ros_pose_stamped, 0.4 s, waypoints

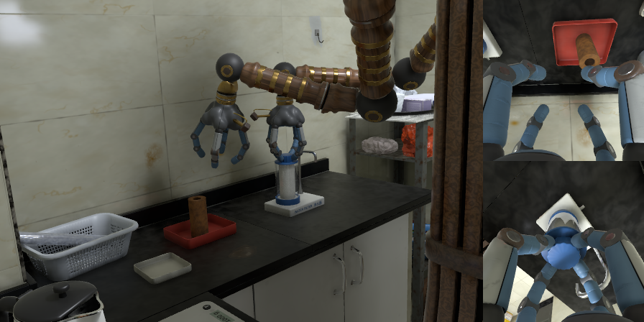R 671 -20 205, 1 1 -100, 25 -97 -1, 44, tips 0 -33 177, 33 -3 177, 5 31 176, -31 2 177. L 632 278 259, 33 2 -94, -71 66 -23, 82, tips 0 51 179, 50 0 179, 0 -50 179, -50 0 179. Camera -609 978 551, 83 -52 -22, -54 -84 -6
right_pose: {position: {x: 0.6714, y: -0.0205, z: 0.2050}, orientation: {x: -0.992, y: -0.124, z: -0.004, w: 0.004}}
right_gripper: {position: 0.0439}
right_thumb: {thumb_x: 0.0000, thumb_y: -0.0326, thumb_z: 0.1771}
right_index: {index_x: 0.0328, index_y: -0.0028, index_z: 0.1771}
right_middle: {middle_x: 0.0047, middle_y: 0.0309, middle_z: 0.1762}
right_ring: {ring_x: -0.0308, ring_y: 0.0023, ring_z: 0.1769}
left_pose: {position: {x: 0.6316, y: 0.2776, z: 0.2589}, orientation: {x: -0.408, y: 0.898, z: -0.058, w: 0.156}}
left_gripper: {position: 0.0818}
left_thumb: {thumb_x: 0.0000, thumb_y: 0.0509, thumb_z: 0.1786}
left_index: {index_x: 0.0504, index_y: 0.0002, index_z: 0.1790}
left_middle: {middle_x: 0.0001, middle_y: -0.0505, middle_z: 0.1789}
left_ring: {ring_x: -0.0505, ring_y: 0.0001, ring_z: 0.1787}

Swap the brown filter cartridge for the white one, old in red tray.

right_pose: {position: {x: 0.6713, y: -0.0203, z: 0.2002}, orientation: {x: -0.996, y: -0.090, z: 0.000, w: 0.003}}
right_gripper: {position: 0.0292}
right_thumb: {thumb_x: 0.0000, thumb_y: -0.0137, thumb_z: 0.1675}
right_index: {index_x: 0.0037, index_y: 0.0025, index_z: 0.1610}
right_middle: {middle_x: -0.0066, middle_y: 0.0058, middle_z: 0.1630}
right_ring: {ring_x: -0.0048, ring_y: -0.0069, ring_z: 0.1618}
left_pose: {position: {x: 0.6321, y: 0.2777, z: 0.2586}, orientation: {x: -0.408, y: 0.898, z: -0.058, w: 0.156}}
left_thumb: {thumb_x: 0.0000, thumb_y: 0.0510, thumb_z: 0.1786}
left_index: {index_x: 0.0502, index_y: 0.0002, index_z: 0.1790}
left_middle: {middle_x: 0.0000, middle_y: -0.0501, middle_z: 0.1791}
left_ring: {ring_x: -0.0503, ring_y: 0.0001, ring_z: 0.1789}
